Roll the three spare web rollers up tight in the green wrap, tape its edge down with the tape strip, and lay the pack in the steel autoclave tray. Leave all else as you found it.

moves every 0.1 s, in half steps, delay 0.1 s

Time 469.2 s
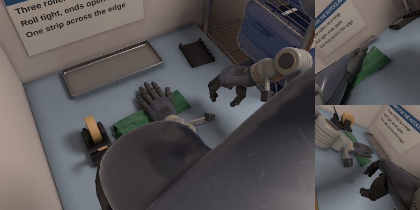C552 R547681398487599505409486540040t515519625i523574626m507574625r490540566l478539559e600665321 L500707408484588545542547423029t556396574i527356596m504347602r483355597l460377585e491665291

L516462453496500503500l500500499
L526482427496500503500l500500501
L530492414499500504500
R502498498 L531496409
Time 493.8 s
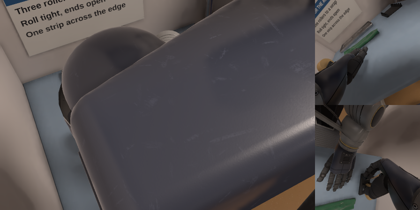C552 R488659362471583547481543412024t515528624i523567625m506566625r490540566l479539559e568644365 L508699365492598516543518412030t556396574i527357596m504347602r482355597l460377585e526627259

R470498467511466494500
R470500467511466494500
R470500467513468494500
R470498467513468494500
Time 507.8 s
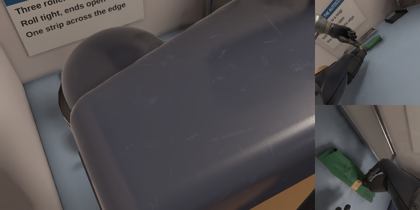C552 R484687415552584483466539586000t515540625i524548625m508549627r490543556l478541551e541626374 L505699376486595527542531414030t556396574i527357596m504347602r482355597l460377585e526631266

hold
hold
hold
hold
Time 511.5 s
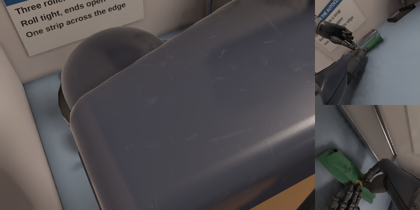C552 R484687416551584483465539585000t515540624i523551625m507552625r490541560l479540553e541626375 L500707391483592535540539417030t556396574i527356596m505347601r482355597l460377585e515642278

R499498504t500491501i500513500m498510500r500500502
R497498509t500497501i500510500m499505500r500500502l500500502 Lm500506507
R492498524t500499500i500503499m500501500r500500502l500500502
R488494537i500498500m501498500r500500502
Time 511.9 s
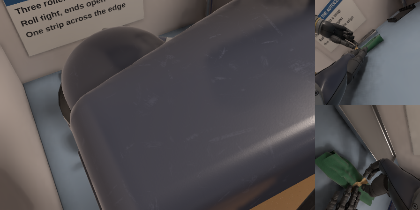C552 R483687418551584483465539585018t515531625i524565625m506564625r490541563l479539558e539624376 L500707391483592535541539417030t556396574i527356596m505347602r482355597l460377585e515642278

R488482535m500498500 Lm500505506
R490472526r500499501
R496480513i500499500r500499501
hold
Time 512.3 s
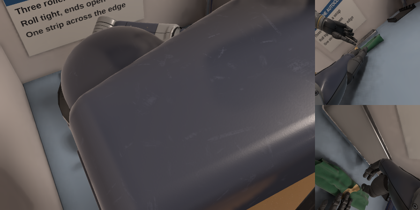C552 R480683425551584483465539585016t515531624i524562625m506562625r490540565l479539560e534616380 L500707391483592535540539417030t556396574i527356596m505347602r482355597l460377585e515642278

hold
hold
Lm499505506
hold
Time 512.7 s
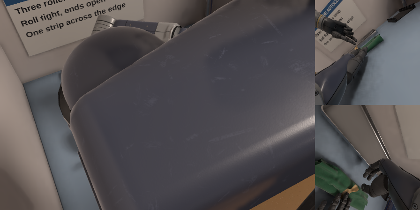C552 R480683425551584483465539585016t515531624i524562625m506562625r490540566l479539560e534616380 L500707391483592535541539417030t556396574i527356596m505347602r482355597l460377585e515642278

hold
hold
Lm499505505
hold
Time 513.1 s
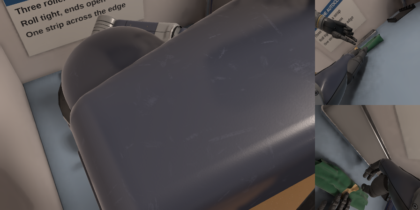C552 R480683425551584483465539585016t515531624i524562625m506562625r490540566l479539560e534616380 L500707391483592535540539417030t556396574i527356596m504346602r482355597l460377585e515642278

hold
Lm500505505
hold
hold
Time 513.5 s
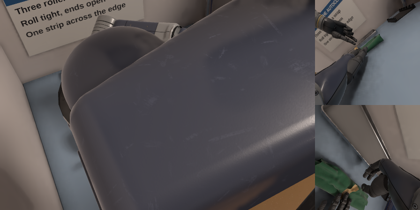C552 R480683425551584483465539585016t515531624i524562625m506562625r490540566l479539560e534616380 L500707391483592535540539417030t556396574i527356596m504347602r482355597l460377585e515642278

hold
Lm500505505
R509496503 L502500498
R533484515 L502482498e522492496
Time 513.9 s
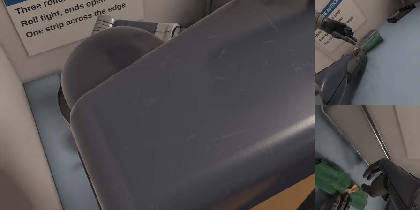C552 R481682425551584483465539585016t515531624i524562625m506562625r490540566l479539560e535617380 L500707391483592535541539417029t556396574i527356597m504347603r482355597l460377585e516642277

R557472525500500502500t500495500i500505500m500505500 L500468502498500500500e526490498
R566474519501500508500t500486500i500514500m500514500 L492478522504500501500m499500500e500504514
R562484506505498515500t500479500i500520500m500520500 L485496541509500505500m500496496
R556494493508498523500t500482500i500518500m500518500 L481510544507500505500
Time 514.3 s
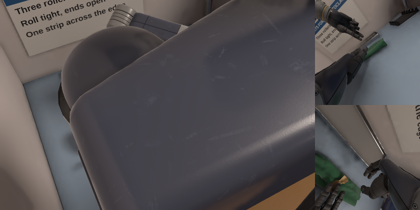C552 R492678429547587484463536586033t515523624i524571625m506571625r490540566l479539560e545626380 L498703394482591536540540418028t556396574i527356597m504351606r482355597l460377585e518641278

R550500483511498529500 L483518533507500503500
R547502480513498530500i500504500 L491526518m500499499
R547504478511500531500 L501528504m500499499
R549504477511500531500 L508518486
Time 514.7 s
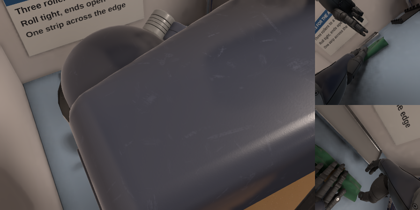C552 R501678426527596492456520587062t515509624i524585625m506585625r490540566l479539560e564641371 L495707401481590540539544419030t556396574i527356597m504347602r482355597l460377585e509646285

R549504479512498533500 L515506471
R549504479512498533500 L518502462
R543504480511498529500 L517498467
R524502488507500515500 L513486484
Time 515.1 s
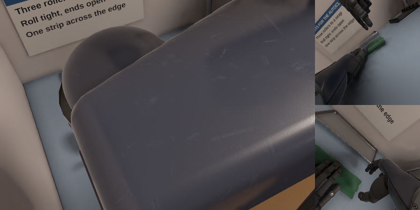C552 R511679422503600501452501588062t515508624i524585625m506586625r490540566l479539560e582648356 L498709395480589540539545420031t556396574i527356596m504346601r482355597l460377585e510644282

L510480498i500501501
R498500500500500500500 L507498503e507500505
L507518505
L500516510
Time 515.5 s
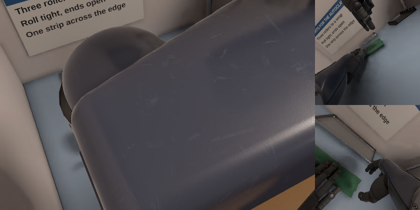C552 R513680422499600503452497588062t515508624i524585625m506586625r490540566l479539560e587649351 L500708394481590540539544419030t556396574i527357597m504346602r482355597l460377585e512643280

L496504515
L493502517
L491498518m500502502
L495480509
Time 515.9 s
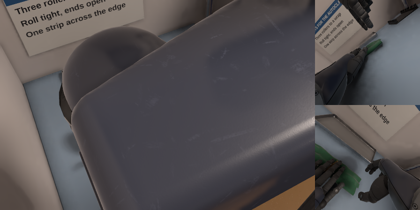C552 R513680422499600503452497588062t515508624i524585625m506586625r490540566l479539560e587649351 L499708399480590540539545420030t556396574i527356596m504346601r482355597l460377585e509645285

L494462499498500498500
R502498498 L476460492493502497500
L458466489489506496500m500499499e522490488
L447470489487506496500e492500489
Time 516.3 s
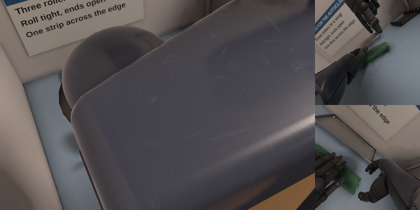C552 R513680422499600503452497588062t515508624i524585625m506586625r490540566l479539560e587649351 L494701398483592536539539417029t556396574i527357597m504347602r482355597l460377585e514643282

L445470489487508496500e462508490
L443468489487508494500e448510493
L443464489485508494500e451508500
L435462489483510495500
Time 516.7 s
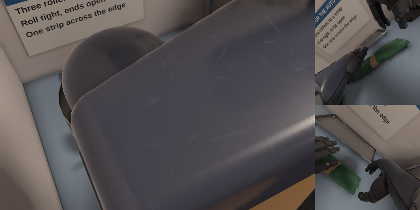C552 R513680422499600502452497588062t515508624i524585625m506586625r490540566l479539560e587649351 L481694395488596527535529411030t556396574i527357597m504347602r482355597l460377585e505645280

L427458488483512493500
L425456486480512491500
L439462488483510493500
L470480493
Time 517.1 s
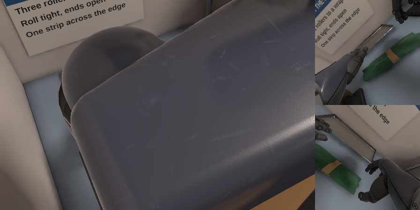C552 R513680422499600502452497588062t515508624i524585625m506586625r490540566l479539560e587649351 L466686392496599514529515405030t556396574i527357597m504347602r482355597l460377585e501647287

L493494495
hold
hold
Lt501501501i500501501
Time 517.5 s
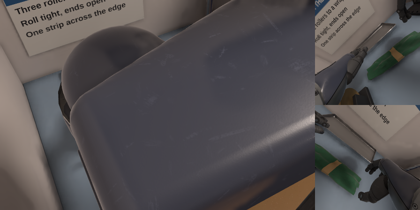C552 R513680422499600503452497588062t515508624i524585625m506586625r490540566l479539560e587649351 L465685392496599513529514405030t556396574i527357597m504347602r482355597l460377585e501647288

Lt515513508i499507508m500505505r500505505
Lt523540525i498517516m501517514r502537522l502515512
Lt507570542i498526521m502529518r505584511l509553518
Lt468588543i498525517m502531516r507595470l517579491
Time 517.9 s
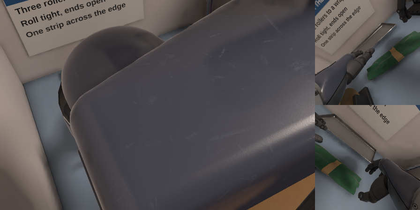C552 R513680422499600502452497588062t515508624i524585625m506586625r490540566l479539560e587649351 L465685392496599513529514405049t577432598i525373613m505364615r484397619l463397600e501647288

Lt444577526m501528510r506563448l515564463
Lt450547508i499512506m500518505r503520458l515528461
Lt476523498m500510502
Lt488510497l501500493
